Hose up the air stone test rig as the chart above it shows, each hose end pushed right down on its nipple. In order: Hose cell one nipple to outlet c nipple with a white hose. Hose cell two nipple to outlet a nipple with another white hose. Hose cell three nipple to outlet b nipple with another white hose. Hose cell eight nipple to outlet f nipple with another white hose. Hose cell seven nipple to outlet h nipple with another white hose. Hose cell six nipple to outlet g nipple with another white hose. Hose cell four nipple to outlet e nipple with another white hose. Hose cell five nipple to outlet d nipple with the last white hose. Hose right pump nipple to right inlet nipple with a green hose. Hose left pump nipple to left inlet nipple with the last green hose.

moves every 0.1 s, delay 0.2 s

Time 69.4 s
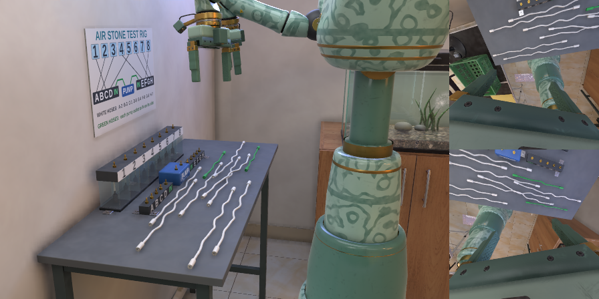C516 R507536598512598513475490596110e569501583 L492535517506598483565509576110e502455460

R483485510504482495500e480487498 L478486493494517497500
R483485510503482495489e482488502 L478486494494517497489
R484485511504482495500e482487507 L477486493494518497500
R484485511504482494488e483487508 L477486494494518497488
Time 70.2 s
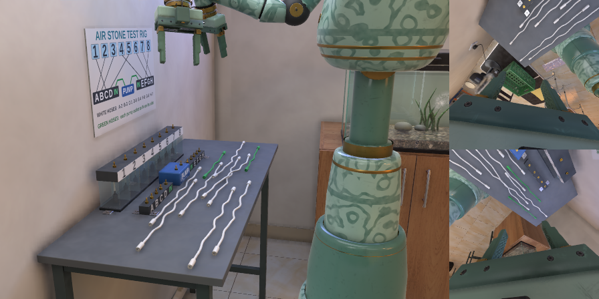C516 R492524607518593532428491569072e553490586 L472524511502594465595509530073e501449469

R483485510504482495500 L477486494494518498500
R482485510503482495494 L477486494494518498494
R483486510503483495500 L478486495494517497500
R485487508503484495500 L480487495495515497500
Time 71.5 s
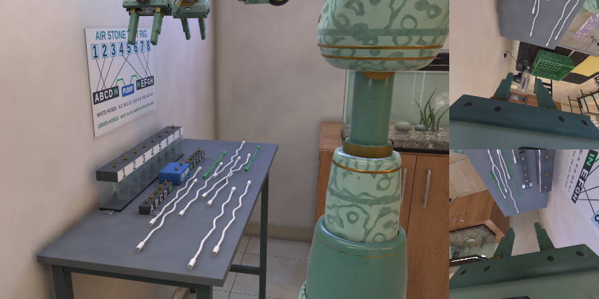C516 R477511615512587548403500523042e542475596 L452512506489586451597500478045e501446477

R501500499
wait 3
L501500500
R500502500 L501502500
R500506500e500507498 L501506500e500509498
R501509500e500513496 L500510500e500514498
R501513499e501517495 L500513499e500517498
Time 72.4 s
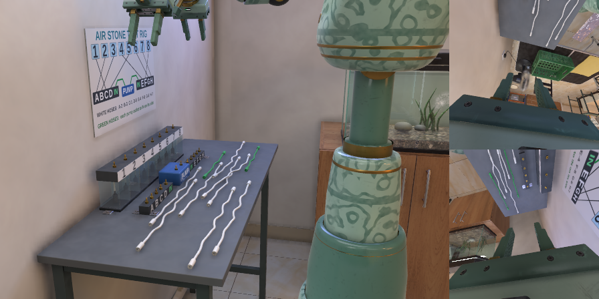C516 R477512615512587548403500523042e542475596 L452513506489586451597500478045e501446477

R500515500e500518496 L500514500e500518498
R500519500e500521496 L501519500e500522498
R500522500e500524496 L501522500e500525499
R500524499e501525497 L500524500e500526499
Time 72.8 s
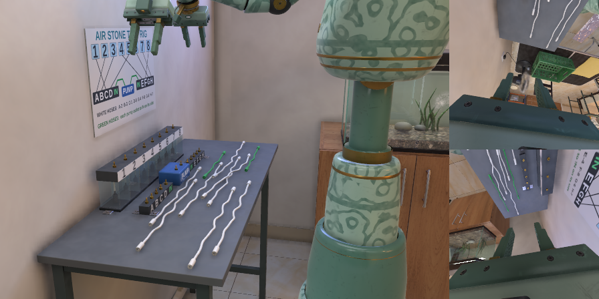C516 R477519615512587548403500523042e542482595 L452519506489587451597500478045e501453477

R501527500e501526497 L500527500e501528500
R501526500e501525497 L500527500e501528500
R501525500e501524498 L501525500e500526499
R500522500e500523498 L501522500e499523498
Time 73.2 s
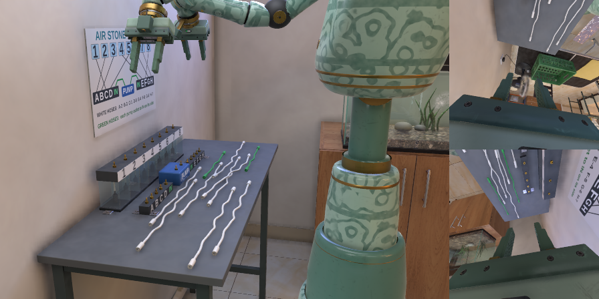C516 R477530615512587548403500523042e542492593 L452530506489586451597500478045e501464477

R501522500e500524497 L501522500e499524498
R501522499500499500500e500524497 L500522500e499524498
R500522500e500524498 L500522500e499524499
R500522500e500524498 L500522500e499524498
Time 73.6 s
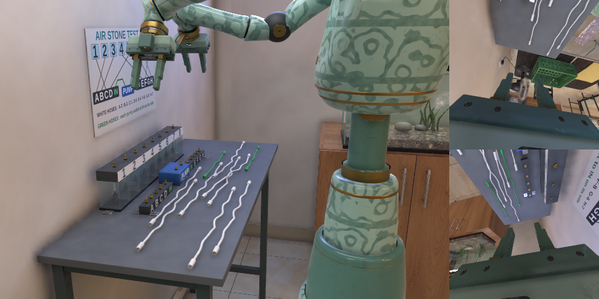C516 R477541615512587548403500523042e542505592 L452541506489587451597500478045e501478477

R500521500e499524497 L501521500e498523497
R501521500e500524497 L501522499e498523497
R501521500e500523497 L500521499e498522498
R501520500e499522498 L500520500e498522498
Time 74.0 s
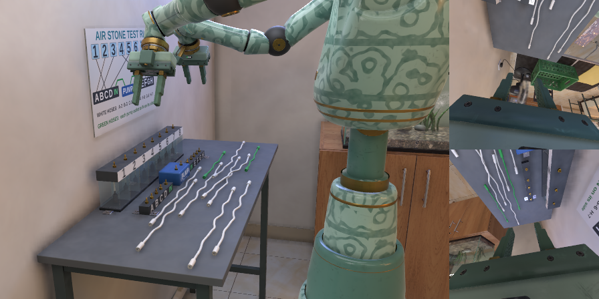C516 R477550615511587548403500522042e542516591 L452551506489586451597500478045e501488476

R500521500e499523498 L500521500e498523498
R500522500e499524497 L501522500e498523498
R500521499e499524497 L501521500e498522498
R501521499e500524497 L500521500e498523498
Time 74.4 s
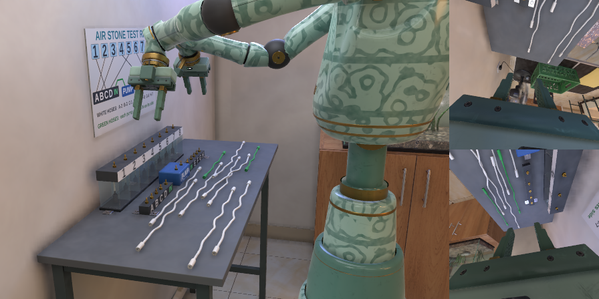C516 R477558615511587548403500522042e542523590 L452559506489586451597500478045e500495476

R501522500e500524497 L500521500e498523498
R501521500e499524497 L501521500e497522498
R500519500e499524497 L501520500e497521497
R500521500e499524497 L500521500e497522498
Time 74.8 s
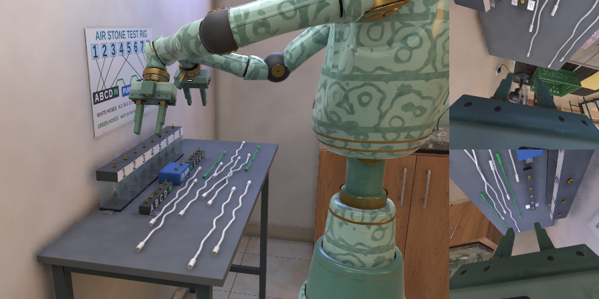C516 R477568615511587548403500522042e541533589 L452568506489587451597500478045e499505475

R500521500e499524497 L500521500e497522498
R501522500e499524497 L500522500e497522497
R501520500e499524497 L501520500e496521497
R501519500e498524497 L501519500e496520497
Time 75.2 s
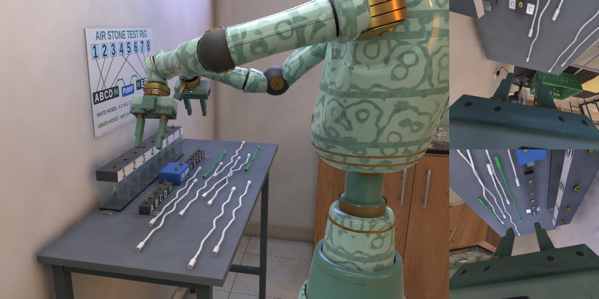C516 R477577615511587548403500522042e541544588 L452577506489587451597500478045e498514474

R500520500e498524497 L500519500e496521497
R500521500e498524496 L500521500e496521497
R500521500e498524496 L500521500e495521497
R501521500e499525496 L501521500e495522497
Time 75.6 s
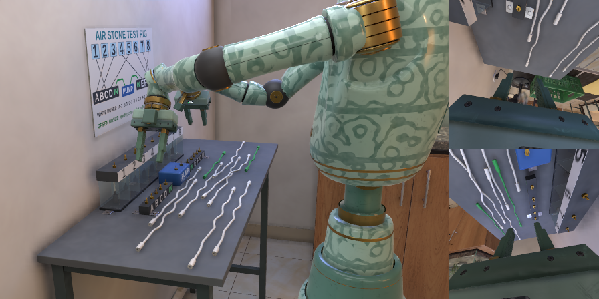C516 R477585615511587548403500522042e541554586 L452586506489587451597500478045e496523473

R501521500e499525496 L501521500e495521496
R501520500e498525495 L500520500e495520497
R500519499e498524495 L500520500e494520497
R500520499e498525495 L500520499e494520496
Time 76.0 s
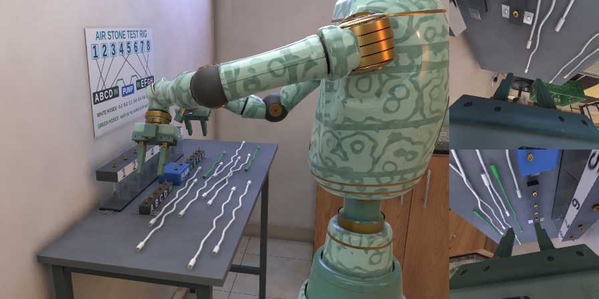C516 R477595615512587548403500522042e540565585 L452595506489587451597500478045e494532472

R501521500e498525495 L501521499e494520496
R501520500e498525494 L501520500e494519497
R500518500e497524493 L501518501e493517497
R500517500e496524493 L500516500e492516496
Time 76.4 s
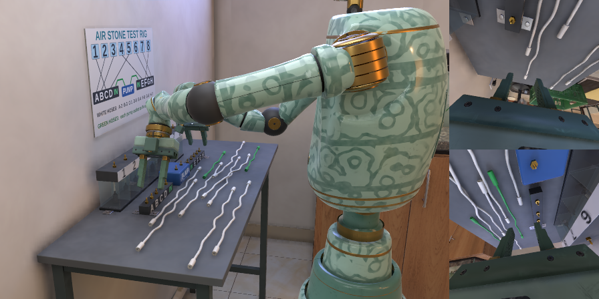C516 R477603615512587548403501522042e540576582 L452604506489586451597500478045e492541470

R500514500e496522492 L500514500e492514496
R501510500e497516493 L500510500e494510497
R501506500e499509495 L501507500e497505498
R501503500e500504496 Le498501499
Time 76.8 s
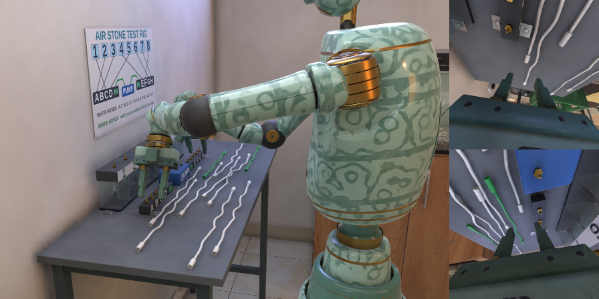C516 R477610615511587548403500522042e538586579 L452611506489587451597500478045e489547469

Re500501497 L501501500500500500500
hold
hold
hold
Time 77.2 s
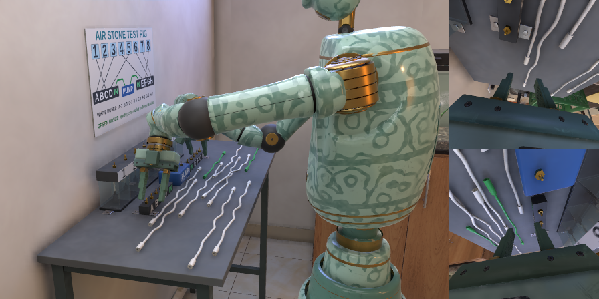C516 R477611615511587548403500522042e538588577 L452612506489586451597500478045e488548468

hold
R501508500501500500481 L501508499500500500478
R502517499 L501517498500500500477
R502522499500501500500 L501523499
R502523500 L501523499
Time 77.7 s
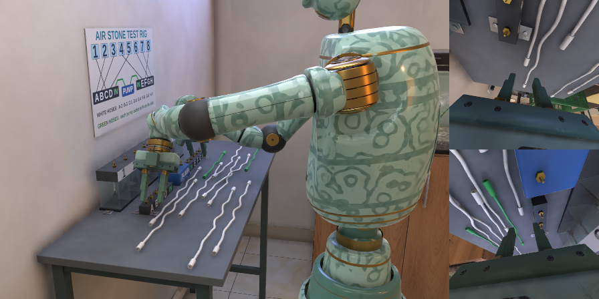C516 R477614615512586549403500522024e538588578 L452614506489587451598500478023e488549468

R501522500500500501500 L501522499
R501519500 L501519500
R501513500 L500513500
R500508500 L500508500
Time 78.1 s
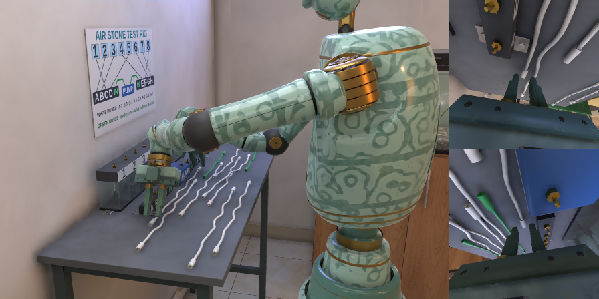C516 R477624615511586549403500523023e542592581 L452625505489586451598500478022e490557470

hold
L501501500
R501500500
R501500500500500500477 L501500500501500500478
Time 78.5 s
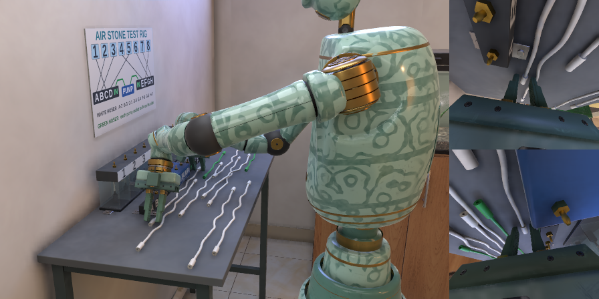C516 R477626615511586549403500523023e542592582 L452627505489586451597500478022e490558471

hold
hold
hold
hold
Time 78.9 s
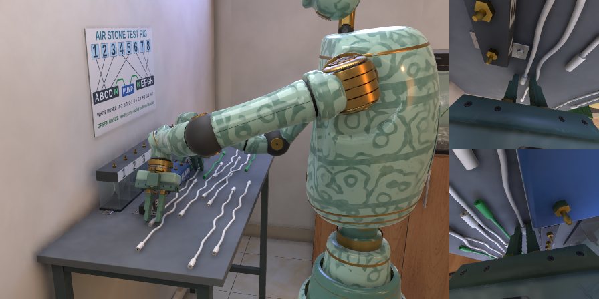C516 R477626615511586549403500523010e542592582 L452627505489587452597500478022e490558470

hold
hold
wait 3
Re500500506
Re500500515
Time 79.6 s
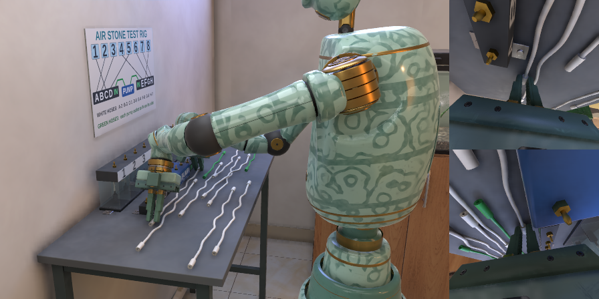C516 R477626615511586549403500523010e542592582 L453627506489587452597500478010e490558470

Re500499521
Re500498522
Re500497522
Re499496523
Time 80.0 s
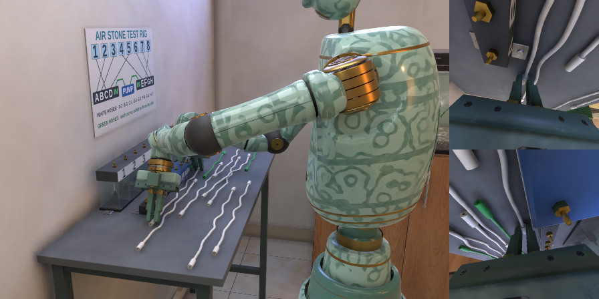C516 R477626615511586550403499523010e542592587 L453627506489587452597500478010e490558470

Re498495523
Re498493523
Re497491524
Re496489525
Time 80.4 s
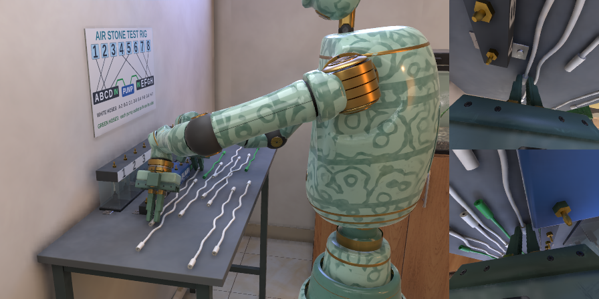C516 R477626615511586550403499523010e542590599 L453627506489587452597500478010e491558470

R501500500e495487525
Re494483525
Re493480525
Re492478524
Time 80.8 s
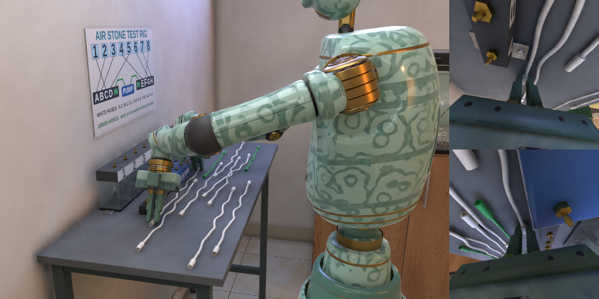C516 R477626615511586550403499523010e540584609 L453627506489587452597500478010e491558470

R501499500499500499500e491476522
Re490474520
R501499500499501500500e491474517
R502494499498502502500e495480515 L502495500502499501500
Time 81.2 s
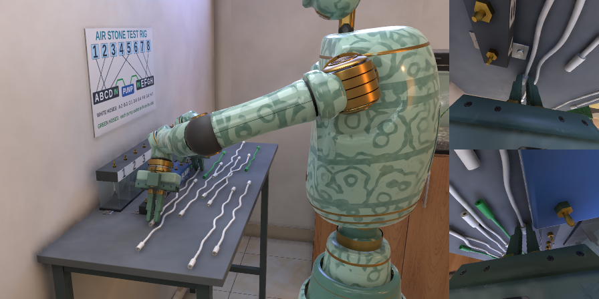C516 R477626615511586550403500523010e536574619 L453627506489587452597500478010e491558470

R503488496496503504500e501486515 L504488501505498502500
R506480494494506507500e506489519 L507479501509496502500
R507474492493508510500 L508474502512494503500
R506475491491509512500 L506474502514493503500
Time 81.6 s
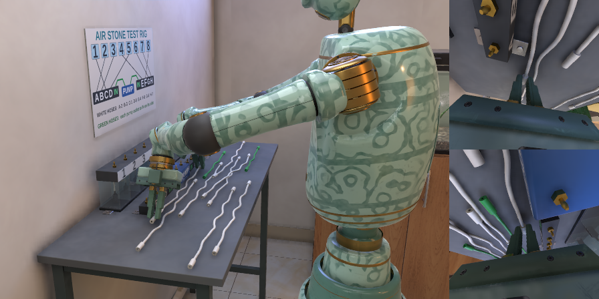C516 R478623614509588546404496526010e535569624 L454624506488589456598503480010e490557468

R505479489490510512500 L503476502515493503500
R503484488490511512500 L500479501515492503500
R502487488490510512500 L498481501516492504500
R501488488490510513500 L497482501516492504500
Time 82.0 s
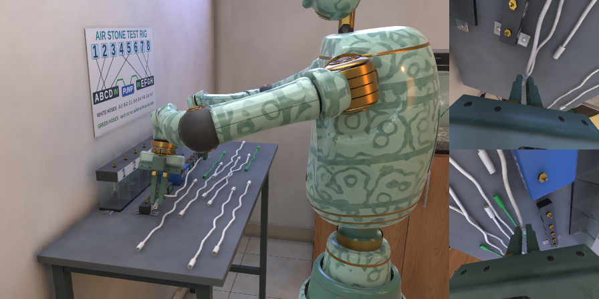C516 R481613610498594533410484540010e540565632 L456613507486596474599511491010e489551456

R501488488490510513500 L497483501516493504500
R501487488490510513500 L497483501516493503500
R501487488490510512500e514508506 L497482501516493504500
R501487488491510512500e514510504 L497482501515493504500
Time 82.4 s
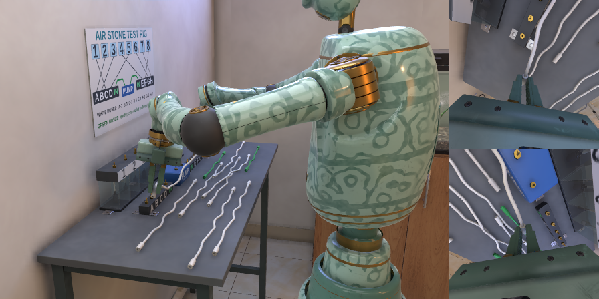C516 R481608605484597520421475556010e545565637 L454606507482598495598518505010e491550445

R501488489491510513500 L497482501515493504500
R501488489490510513500 L496482501516492504500
R501487488490510513500 L497481501516492504500
R501486489490510513500 L497481500516493504500
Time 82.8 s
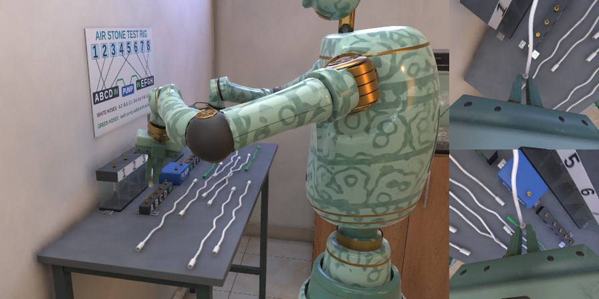C516 R481603600469594510435471571010e551568640 L453598508476596514596521521010e494550435

R501487489490510513500 L496481500516493504500
R501487489491510512500 L496481500516493504500
R501486489491510513500 L497480501516493504500
R501486489491510513500 L496480500516493504500
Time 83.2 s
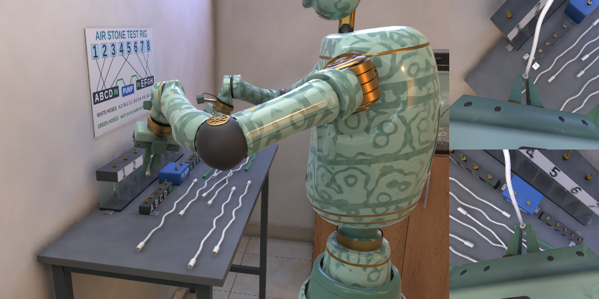C516 R482598595452588503453472583010e557570642 L451590508468589533591520536010e499550426

R501487490490509513500 L496481501516493504500
R500488489490509513500 L493483503516493504500
R497491487491510512500 L490486507515493504500
R491498482491510512500 L482494517514493504500
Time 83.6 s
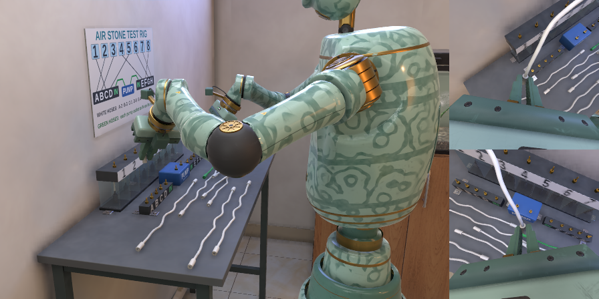C516 R482592591437578499470477593010e561573642 L449582508458577548585515550010e504551419

R486505477492509512500 L474501527514493504500
R483510474492508511500 L469507534514493503500
R481512472492508511500 L466510537514493504500
R480514470493507510500 L467511536512494504500
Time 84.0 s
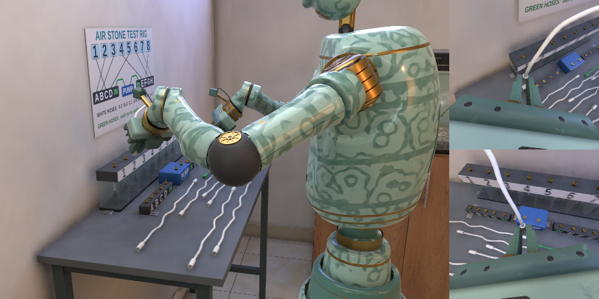C516 R478592582425566499487486598010e562581636 L440581517449564558579508561010e504556422

R479515468494506509500 L471510532510495503500
R478517464495505507500 L479508523507496503500
R477518460497504505500e483512463 L487506515504498502500
R477518457498502503500 L492504509502499501500
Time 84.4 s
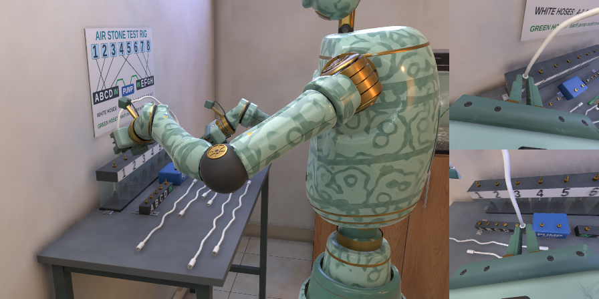C516 R469598570417555501498495600010e559591623 L427585531442551563574501567010e500565436

R477518457499501503500 L495503506
R476518461499501502500 L497502504
R476515468 L498501503
R478512480499500501500e483493482 L498501502
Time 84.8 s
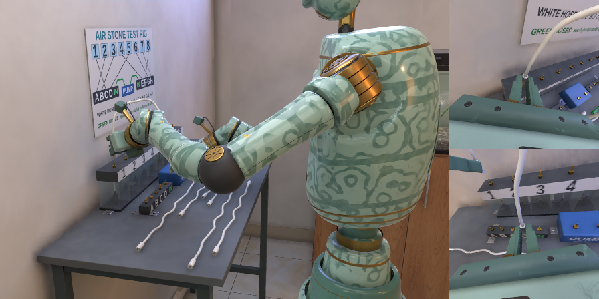C516 R459606552414551503502498600010e552595606 L423587535440549564573500568010e499568442

R482509490
R489506497
R494502499
hold
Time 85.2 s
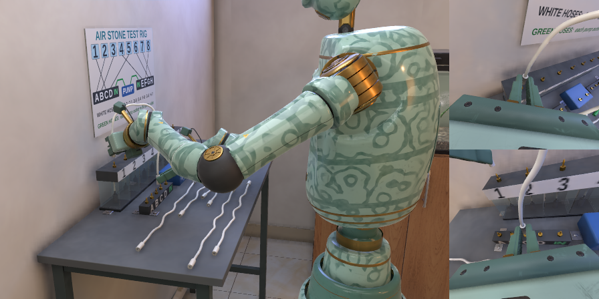C516 R450611544413550503503500600010e546593597 L422588535440549564573500568010e499568443

hold
R500500501
hold
hold
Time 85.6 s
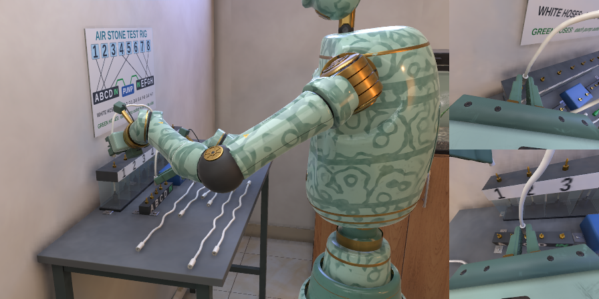C516 R449611544413550502503500600010e545593596 L422587535440549564573500568010e499568443

hold
hold
L501499500
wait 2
R500503500 L501505500
R500506499 L500510500
R500507498 L500510500
R501506499 L501507499
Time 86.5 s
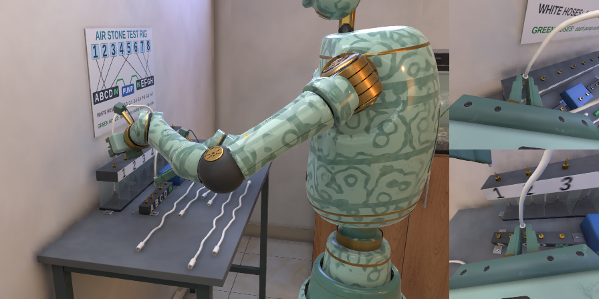C516 R449612545413550503503500600010e545592596 L423589535440549564573500568010e499568443

R501507500 L501508499
R501510500 L501510500
R500514501 L501514500
R500515501 L500515500
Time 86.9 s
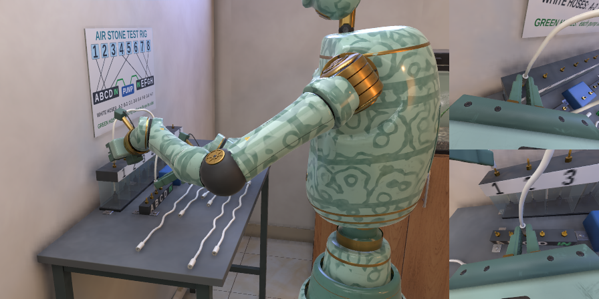C516 R449615544413549502502500600010e545593596 L422592535440548564573500568010e500570443

R500514501 L500514500
hold
hold
hold
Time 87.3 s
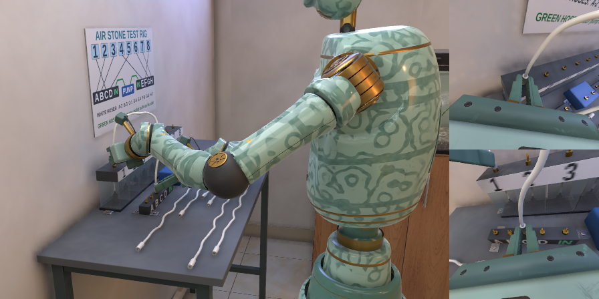C516 R449617544412547502503500600010e546593596 L422594535439547564573500568010e501571444

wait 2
R500506501 L501505500
R500502501500500496512 L501502500498500498512
R500501501500500497500 L501501500
hold
